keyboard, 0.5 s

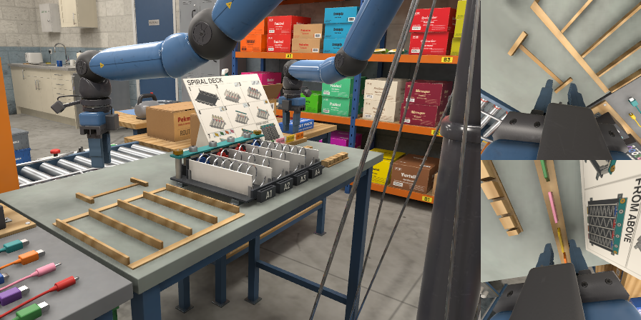R 200 302 1539, 0 100 0, -76 0 64, 33. L -338 269 946, 0 100 -1, -7 -1 -100, 33. Base. Camera 1219, 0 27 96, 100 -1 0

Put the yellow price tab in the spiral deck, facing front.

R> f3 q1
